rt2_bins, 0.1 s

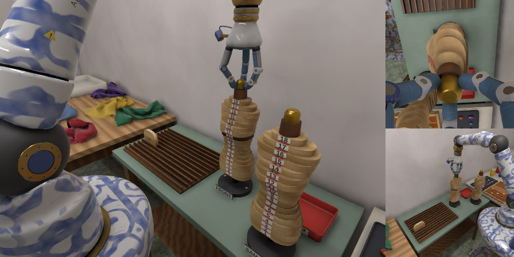R 558 15 1114, -1 1 -100, 82 -57 -1, 25, tips 0 -21 147, 17 10 146, -18 10 147. Base. Camera 59 -337 1275, 60 67 -44, 73 -68 -4

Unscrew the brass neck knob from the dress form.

0 128 128 128 128 128 128 244 128 134 124 120 124 122 135 123 123 128 128 128
